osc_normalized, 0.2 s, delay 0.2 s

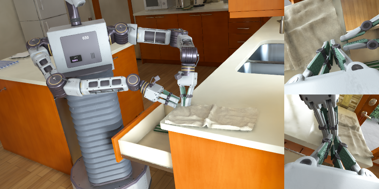R 586 407 946, 55 73 -41, 80 -60 0, 8. L 612 456 941, 29 -24 -93, -65 -76 0, 6. Camera 1808 94 1546, -91 12 -39, 19 97 -14

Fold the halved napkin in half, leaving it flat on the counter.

[0.000, 0.000, 0.000, 0.000, 0.000, 0.000, 0.84, -0.002, -0.001, 0.000, 0.000, 0.000, 0.000, 0.86]
